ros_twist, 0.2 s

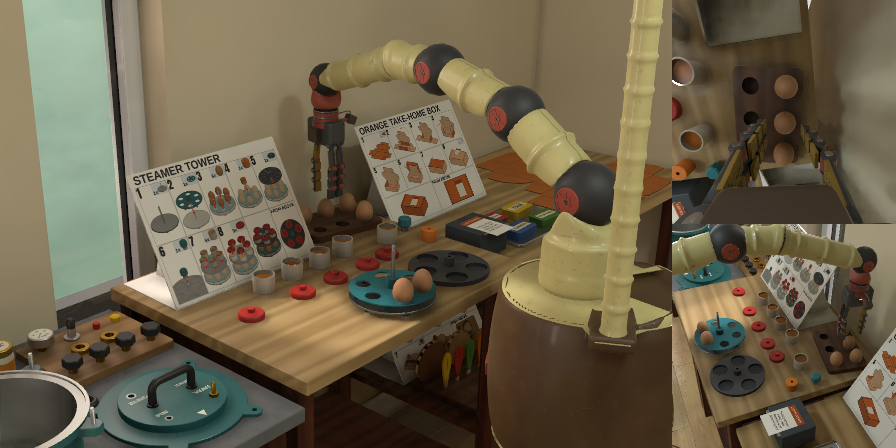R 674 -514 100, 0 0 -100, 82 -57 0, 55. Base. Camera 75 1824 928, 22 -91 -36, -97 -24 0

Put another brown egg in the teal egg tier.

twist: {linear: {x: 0.001, y: -0.003, z: -0.068}, angular: {x: 0.00, y: 0.00, z: 0.02}}
gripper: {position: 0.055}
cmd_vel: {linear: {x: 0.000, y: 0.000}, angular: {z: 0.00}}
